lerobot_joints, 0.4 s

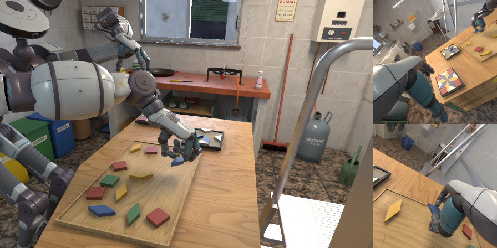R joints 139 45 -102 93 63 -66 65, 911 -231 62, 4 -1 -100, 99 -16 4, 11, tips 24 36 133, 26 79 136, 9 56 80. L joints 142 66 -68 136 86 -98 68, 550 220 244, 0 0 -100, -100 0 0, 119, tips 22 14 152, 30 -130 154, 6 -130 154. Torso joints 282. Camera 1055 -839 445, -19 90 -38, 97 22 4
{"right_j1.pos": 138.9, "right_j2.pos": 45.1, "right_j3.pos": -102.4, "right_j4.pos": 92.8, "right_j5.pos": 63.5, "right_j6.pos": -66.4, "right_j7.pos": 64.6, "right_grip.pos": 9, "right_thumb_x.pos": 23.9, "right_thumb_y.pos": 35.5, "right_thumb_z.pos": 133.5, "right_index_x.pos": 26.0, "right_index_y.pos": 78.8, "right_index_z.pos": 135.9, "right_middle_x.pos": 8.7, "right_middle_y.pos": 55.6, "right_middle_z.pos": 80.1, "left_j1.pos": 142.1, "left_j2.pos": 65.9, "left_j3.pos": -68.5, "left_j4.pos": 136.0, "left_j5.pos": 85.8, "left_j6.pos": -97.7, "left_j7.pos": 68.2, "left_grip.pos": 100, "left_thumb_x.pos": 21.5, "left_thumb_y.pos": 13.6, "left_thumb_z.pos": 151.9, "left_index_x.pos": 29.9, "left_index_y.pos": -129.6, "left_index_z.pos": 153.6, "left_middle_x.pos": 5.8, "left_middle_y.pos": -130.1, "left_middle_z.pos": 154.5, "t1.pos": 282.2}

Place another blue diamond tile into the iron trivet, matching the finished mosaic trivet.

{"right_j1.pos": 138.0, "right_j2.pos": 38.5, "right_j3.pos": -101.0, "right_j4.pos": 90.7, "right_j5.pos": 68.2, "right_j6.pos": -59.9, "right_j7.pos": 53.9, "right_grip.pos": 0, "right_thumb_x.pos": 24.5, "right_thumb_y.pos": 44.1, "right_thumb_z.pos": 130.4, "right_index_x.pos": 27.6, "right_index_y.pos": 70.1, "right_index_z.pos": 132.1, "right_middle_x.pos": 8.6, "right_middle_y.pos": 55.6, "right_middle_z.pos": 79.2, "left_j1.pos": 142.3, "left_j2.pos": 65.8, "left_j3.pos": -68.3, "left_j4.pos": 135.9, "left_j5.pos": 86.0, "left_j6.pos": -97.8, "left_j7.pos": 68.2, "left_grip.pos": 100, "left_thumb_x.pos": 21.5, "left_thumb_y.pos": 13.6, "left_thumb_z.pos": 151.9, "left_index_x.pos": 29.9, "left_index_y.pos": -129.6, "left_index_z.pos": 153.6, "left_middle_x.pos": 5.8, "left_middle_y.pos": -130.1, "left_middle_z.pos": 154.5, "t1.pos": 279.9}
